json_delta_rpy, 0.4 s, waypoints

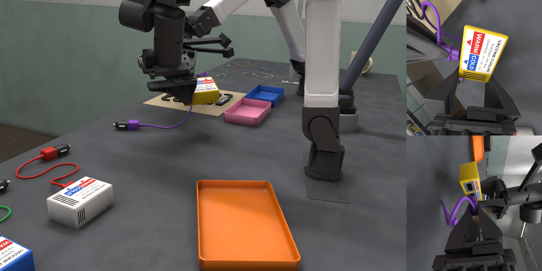R 370 121 125, -12 93 -35, -16 33 93, 14. L 366 183 103, 16 -36 -92, -52 76 -38, 54. Camera 167 963 319, 18 -91 -37, -98 -21 4

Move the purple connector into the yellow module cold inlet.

{"right": {"position": {"x": -1.6, "y": 3.0, "z": -4.9}, "rotation": {"roll": -0.6, "pitch": 0.2, "yaw": -0.4}, "grip": 0.05}, "left": {"position": {"x": 0.1, "y": -0.1, "z": 0.0}, "rotation": {"roll": 0.0, "pitch": 0.0, "yaw": -0.1}, "grip": 0.60}}
